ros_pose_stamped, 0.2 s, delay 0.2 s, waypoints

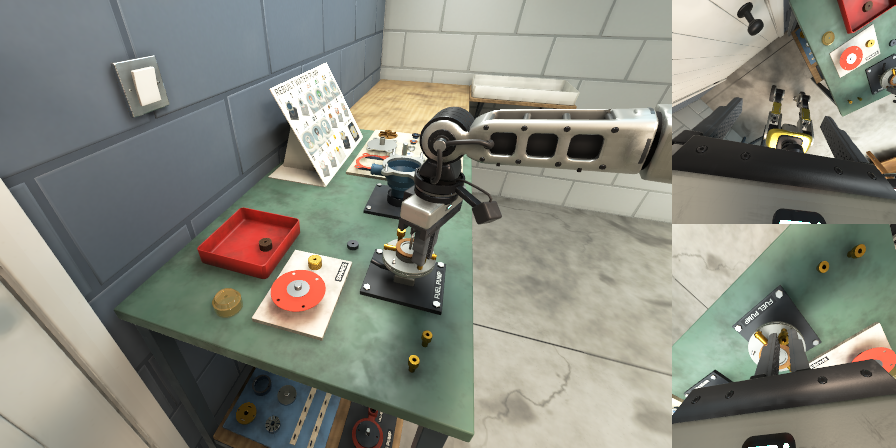R 422 -342 103, 0 0 -100, -36 93 0, 14. L 380 136 457, 0 0 -100, 0 -100 0, 110. Base. Head -25 36. Camera 119 -37 460, 73 -34 -59, -42 -91 0
right_pose: {position: {x: 0.4222, y: -0.3417, z: 0.1033}, orientation: {x: 0.184, y: -0.983, z: 0.000, w: 0.001}}
right_gripper: {position: 0.0141}
left_pose: {position: {x: 0.3803, y: 0.1357, z: 0.4574}, orientation: {x: 1.000, y: 0.000, z: 0.001, w: 0.000}}
left_gripper: {position: 0.1100}
base: {forward: 0.0000, left: 0.0000, turn_left: 0.000}
head: {pan: -0.437, tilt: 0.628}

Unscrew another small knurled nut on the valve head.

right_pose: {position: {x: 0.4225, y: -0.3422, z: 0.1028}, orientation: {x: -0.143, y: -0.990, z: 0.000, w: 0.001}}
right_gripper: {position: 0.0241}
left_pose: {position: {x: 0.3799, y: 0.1365, z: 0.4582}, orientation: {x: 1.000, y: 0.000, z: 0.001, w: 0.000}}
base: {forward: 0.0000, left: 0.0002, turn_left: 0.000}
head: {pan: -0.430, tilt: 0.622}
